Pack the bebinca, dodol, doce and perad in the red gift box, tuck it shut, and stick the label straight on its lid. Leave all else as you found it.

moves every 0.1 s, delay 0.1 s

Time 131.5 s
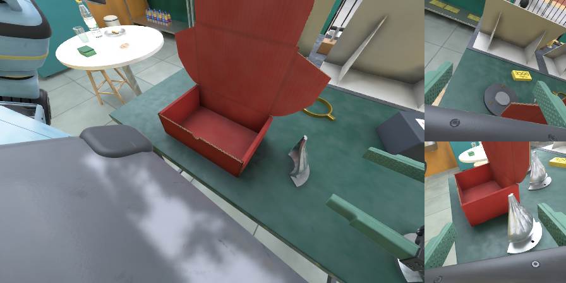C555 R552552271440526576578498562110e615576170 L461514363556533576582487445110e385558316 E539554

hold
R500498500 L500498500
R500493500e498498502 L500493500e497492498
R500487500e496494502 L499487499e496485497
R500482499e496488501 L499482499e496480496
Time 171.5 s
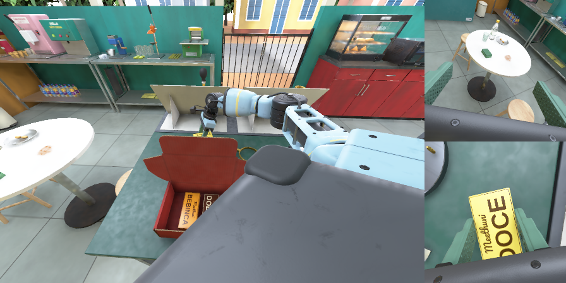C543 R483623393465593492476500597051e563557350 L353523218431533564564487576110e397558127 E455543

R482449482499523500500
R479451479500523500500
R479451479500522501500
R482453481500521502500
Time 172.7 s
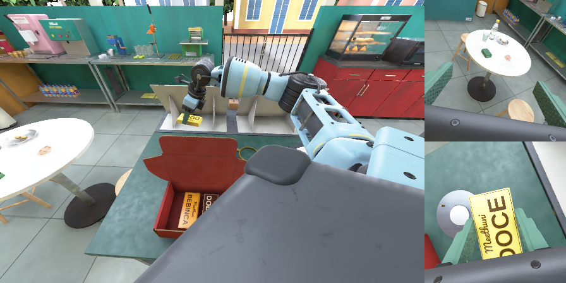C543 R471591381463592510525499597051e566546348 L353523218431533564564487576110e396558127 E455543

B488516462
B485520452
B483523444
B481526437
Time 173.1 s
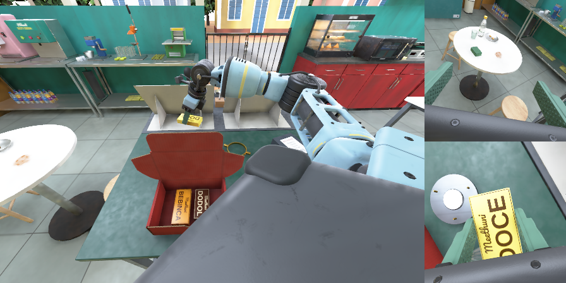C543 R471591381463592510525499597051e568546347 L353523218431533564564487576110e395558128 E455543

B480529431
B478532427
B477533423
B477533421
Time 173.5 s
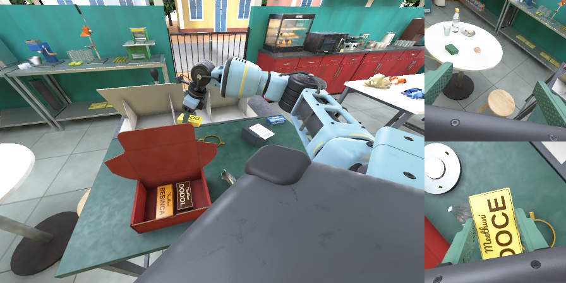C543 R471591381463592510525499597051e569546346 L353523218431533564564487576110e394558128 E455543

B478533423
B478532425
B479530429
B481528434
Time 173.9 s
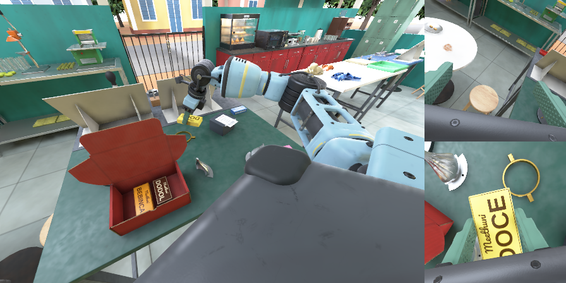C543 R471591381463592510525499597051e568546347 L353523218431533564564487576110e395558128 E455543

B483525441
B485521449
B487517459
B490513468
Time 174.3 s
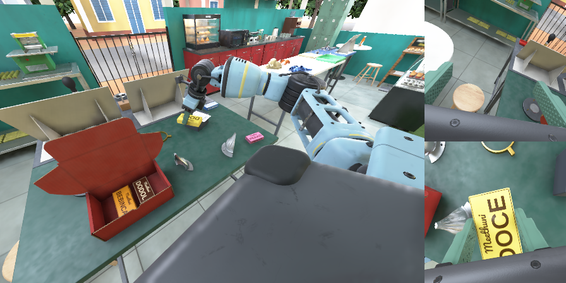C543 R471591381463592510525499597051e567546348 L353523218431533564564487576110e396558128 E455543

B494508480
B497504491
hold
hold
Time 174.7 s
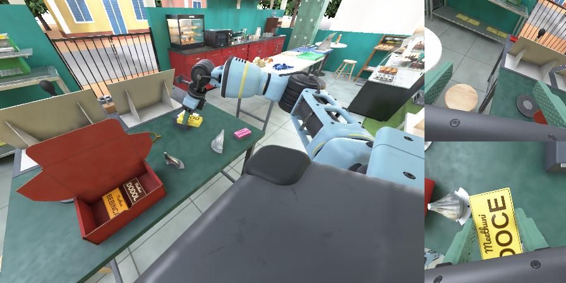C543 R471591381463592510525499597051e565546350 L353523218431533564564487576110e398558127 E455543

hold
hold
hold
hold
R500500500
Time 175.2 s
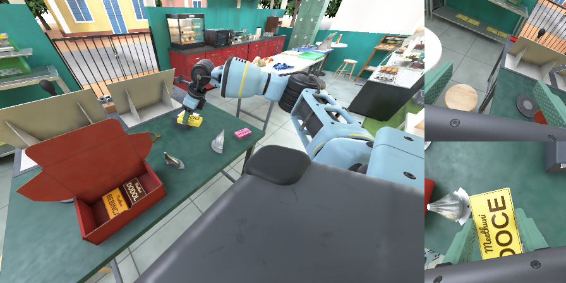C543 R471591381463592510525499597051e565546350 L353523218431533564564487576110e397558127 E455543

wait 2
R491506475497505497500
R482512449494509495500
R476515440497511496500
R473514443500512498500
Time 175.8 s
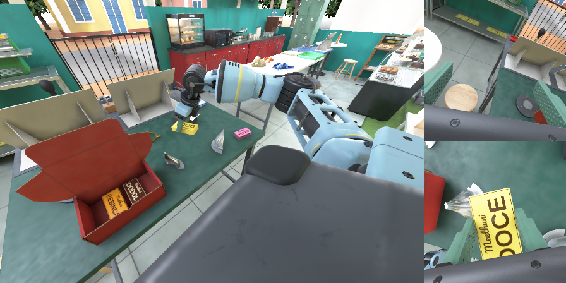C543 R466594367468594509534503594051e562546350 L353523218431533564564487576110e397558127 E455543

R470512446503512501500
R466509449505512504500e463500500
R461508451506512506500e455500498
R457506454506512506500e446502494
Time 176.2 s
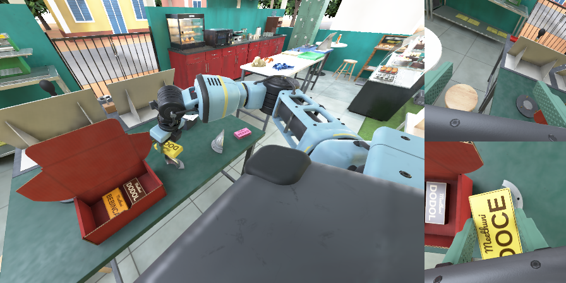C543 R450599341466592522552499585051e543547351 L353523218431533564564487576110e397559127 E455543

R455510457504513504500e439506489
R453512461501513503500e437508483
R454522464498512500500e439513477
R459527470496510498500e446516474
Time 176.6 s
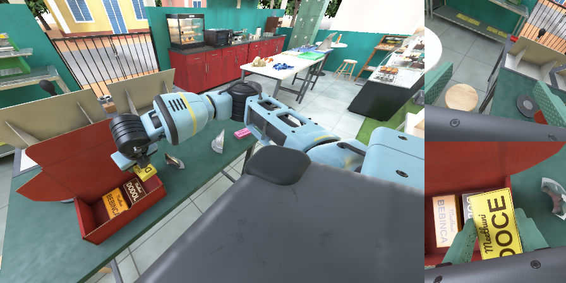C543 R431606323469590530567499574051e516551343 L353523218431533564564487576110e397558127 E455543

R475518482496506498500
R492507494
hold
hold
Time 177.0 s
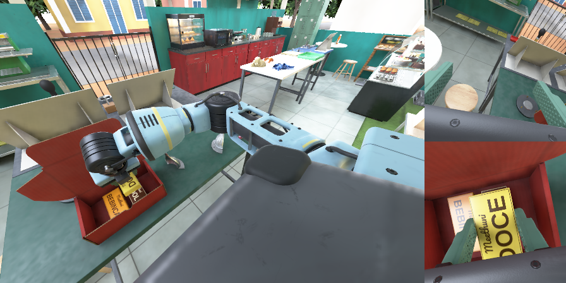C543 R424611319472592529571500570051e508554339 L353523218431533564564487576110e397559127 E455543

hold
hold
R500517500499500499500
R500533500498500498500
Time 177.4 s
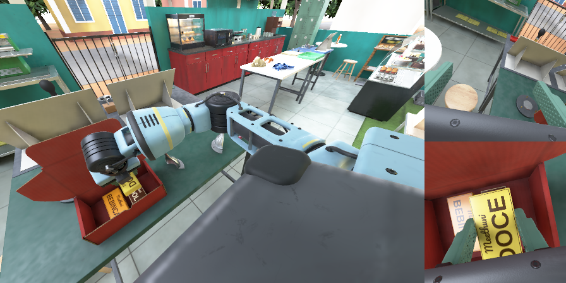C543 R424613319472592528571500570051e508555339 L353523218431533564564487576110e397559127 E455543

R499539500498500498500
R499535500498500498500
R500527499
R500516499
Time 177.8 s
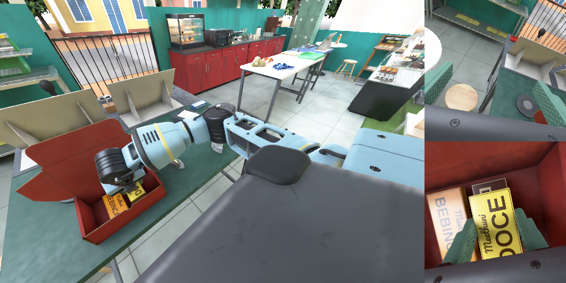C543 R424628318475593525571500570051e507563336 L353523218431533564564487576110e397559127 E455543

R500507500
R500503500500500500512
hold
hold
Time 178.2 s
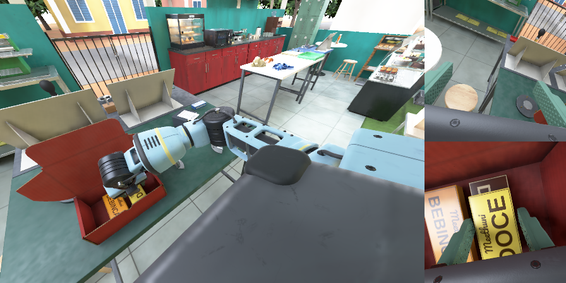C543 R424631318475593526571500570063e507565336 L353523218431533564564487576110e397559127 E455543

hold
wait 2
R500493500
R500486500
R500480501
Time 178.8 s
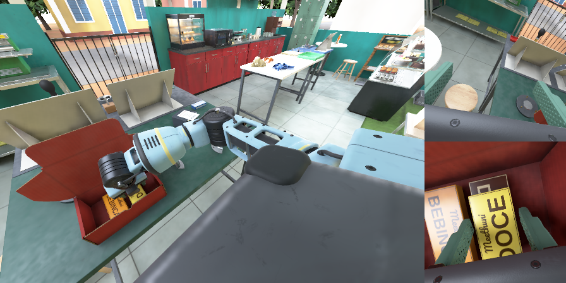C543 R424628318475593525571500570063e507563336 L353523218431533564564487576110e397559127 E455543

R500477500e500485503
R500475499
R502474501501502501500
R511465509504512504500
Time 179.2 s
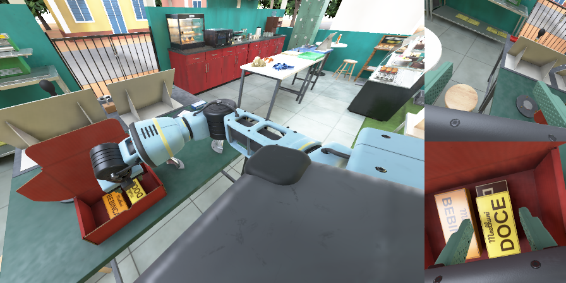C543 R424619318475593526571500570063e508557338 L353523218431533564564487576110e397559127 E455543

R522457519507521507503
R535464527507524508500
R545477533505523507500
R550485536503521506500e543492518
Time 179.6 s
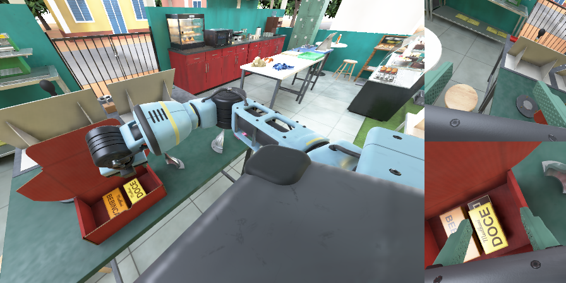C543 R435603327475588541588503547066e519551344 L353523218431533564564487576110e397559127 E455543

R551488536502519505503e547493516
R551489535500517504500e549495513
R551489535499517503500e550496510
R551490534499517503500e550497506
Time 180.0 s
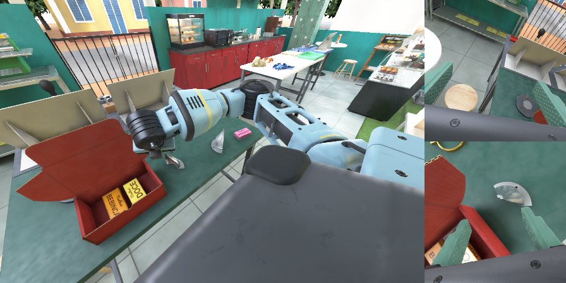C543 R457597343481585549597510521069e540548350 L353523218431533564564487576110e397559127 E455543

R552490534499516502503e550496502
R552491534498516501500e549496499
R551492535498517501500e547497497
R550494536498518501500e543498494
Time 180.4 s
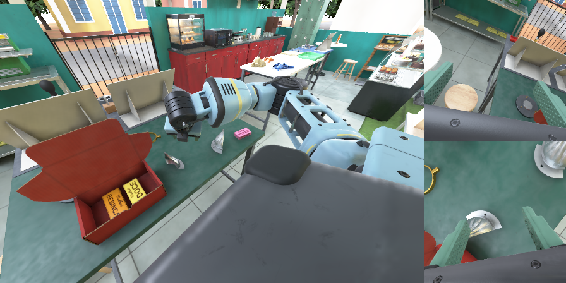C543 R479593359491586550599513495072e562547350 L353523218431533564564487576110e397559127 E455543

R550497536498518500503e539499492
R550500537498519500500
R549506537497519499500
R547511538497520498500
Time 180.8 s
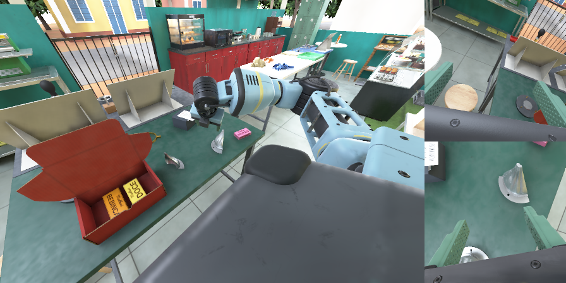C543 R501593375504588548594513468075e578548347 L352523218431533564564487576110e397559127 E455543

R545517538498520497500
R543522538499520496500
R541526537499520495500
R539530537500520494500e493505503
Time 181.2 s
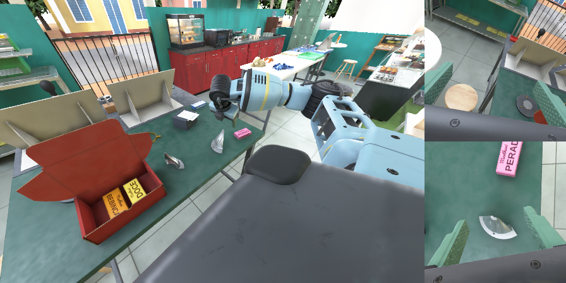C543 R520601392522588541580508441075e582550345 L353523218431533564564487576110e397559127 E455543

R537532537500520494500
R536532537501521493500
R533529534502520493500
R520518520502512495500
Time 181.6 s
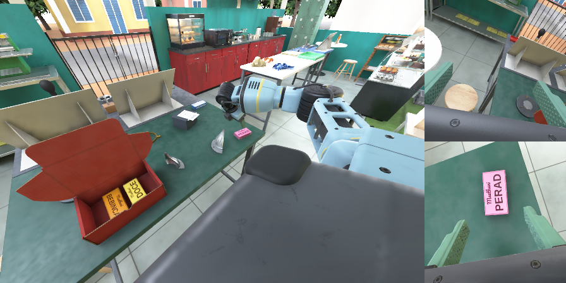C543 R537615408542585531558501418075e575554347 L353523218431533564564487576110e397559127 E455543

R506506506
hold
hold
hold
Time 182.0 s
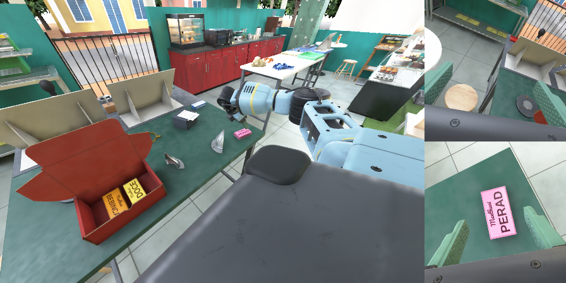C543 R541617412547583529552500415075e574555348 L353523218431533564564487576110e397559127 E455543

hold
R499500501
hold
hold
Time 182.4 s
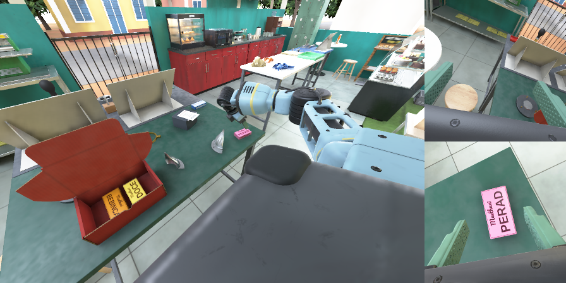C543 R540617412547583529552500415075e573555348 L353523218431533564564487576110e397559127 E455543

R499500500
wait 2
R505516501499499502500
R510532503498498503500
R514537506498499502500
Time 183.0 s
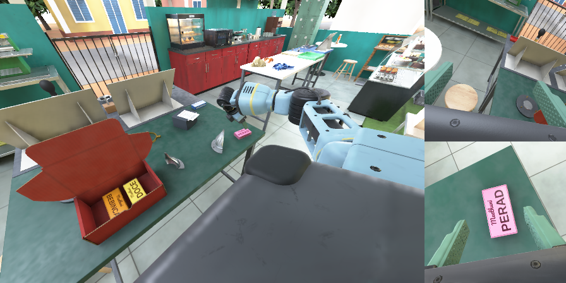C543 R542622412545585529553500415075e574557347 L353523218431533564564487576110e397559127 E455543

R513533508
R510524507
R507515504
R504507502
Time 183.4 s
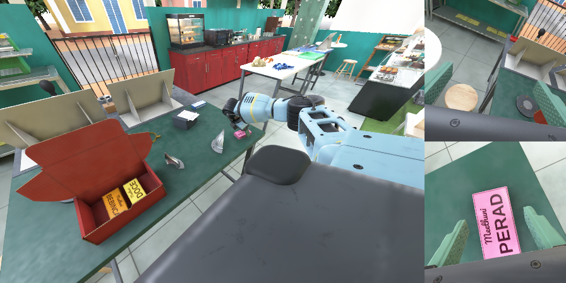C543 R546635415544586528554499416075e573561347 L353523218431533564564487576110e397559127 E455543

hold
hold
R500499500500500500463
hold
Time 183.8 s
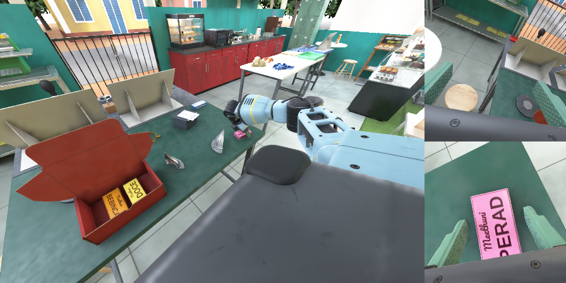C543 R547636415544586528554500416075e573561347 L353523218431533564564487576110e397559127 E455543

hold
hold
hold
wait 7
R500492499
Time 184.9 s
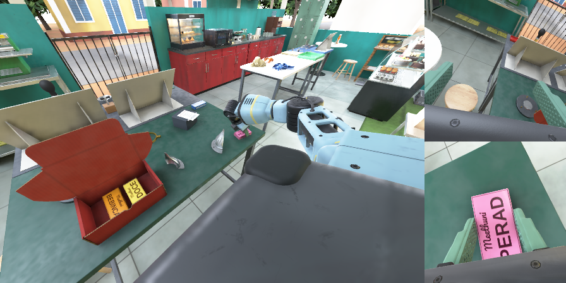C543 R547636415544586528554500416049e573561347 L353523218431533564564487576110e397559127 E455543

R500484499
R500473500
R499463498500499500500e510483499
R493453494498494502500
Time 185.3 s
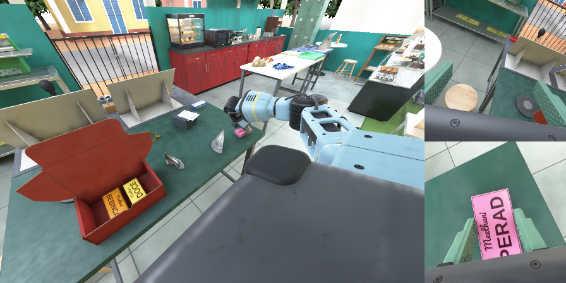C543 R547627415544585528554500416049e576556347 L353523218431533564564487576110e397558127 E455543

R485448487495488503500
R475452478494485504500
R467459471495484503500
R461466467496483503500
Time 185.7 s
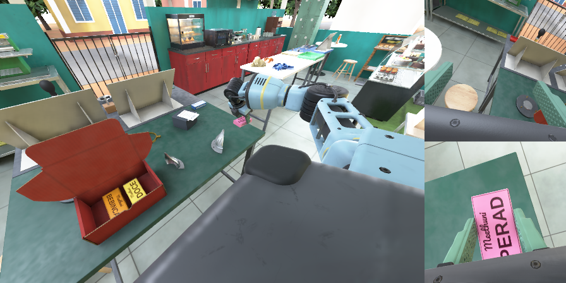C543 R541608410536589529566498425049e582551345 L353523218431533564564487576110e397559127 E455543

R457472464497483503500
R455478462497482502500
R453482461497482502500e487493505
R452485460498482502500e484492506
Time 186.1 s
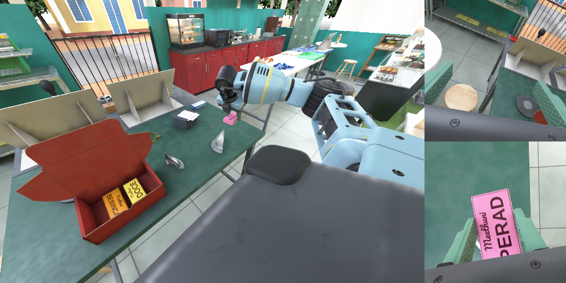C543 R521594392523591534585498448049e580547346 L353523218431533564564487576110e397559127 E455543

R451488460499482502500
R451491460499482502500
R450492460499481502500
R450495461499481502500
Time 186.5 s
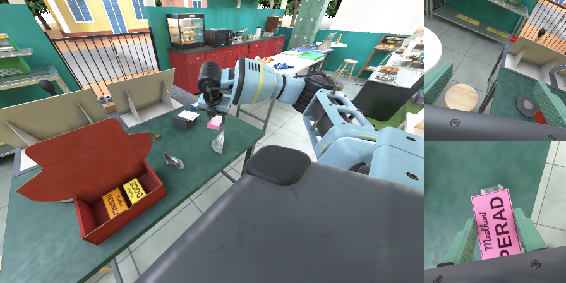C543 R500589374510592537596500473049e570545349 L353523217431533564564487576110e397558127 E455543

R450497461500481502500e466496506
R449498461501481502500e462495504
R450500462501481502500e461499503
R449503462501481502500e459500501
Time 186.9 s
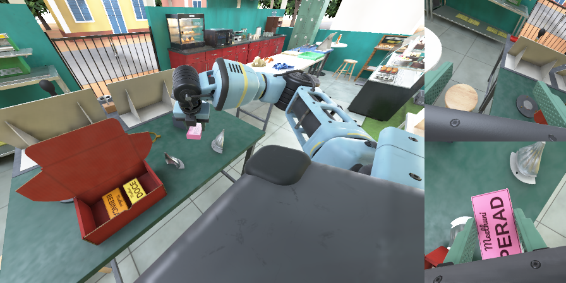C543 R478588357497592539600503502049e553544351 L353523218431533564564487576110e397559127 E455543

R449506463502480501500e457501499
R448505464503480502500e454501495
R448510464502481502500e456505493
R448512466503482502500e456506490
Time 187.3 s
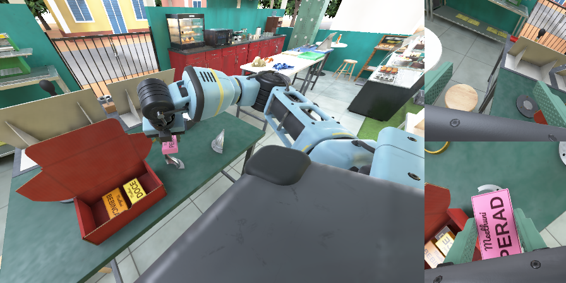C543 R456590340484591538595504531049e534545349 L353523218431533564564487576110e397558127 E455543

R448515467504483502500e455507487
R449517468504484502500e456508485
R449519468505485502500e457509482
R450520469505487503500e458510478
